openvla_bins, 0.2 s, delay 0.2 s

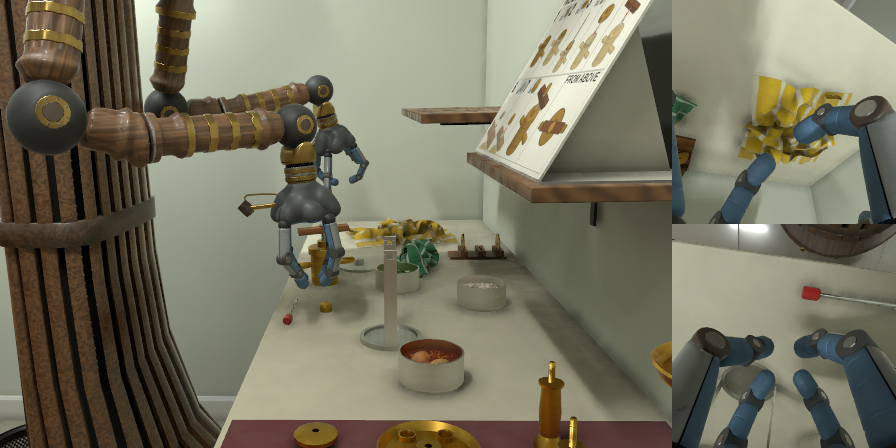R -43 99 1183, 12 98 14, 65 -18 74, 36, tips 0 -28 178, 28 0 178, 0 28 179, -28 0 179. L 25 -118 1832, 26 89 37, -91 9 41, 33, tips 0 27 163, 143 0 160, 0 -26 163, -146 0 158. Camera 1209, -2 -98 -19

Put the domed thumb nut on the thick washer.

132 132 146 130 137 133 49 128 128 128 128 128 128 128 128 128 128 128 128 128 128 128 128 128 128 43 128 128 128 128 128 128 128 128 128 128 128 128
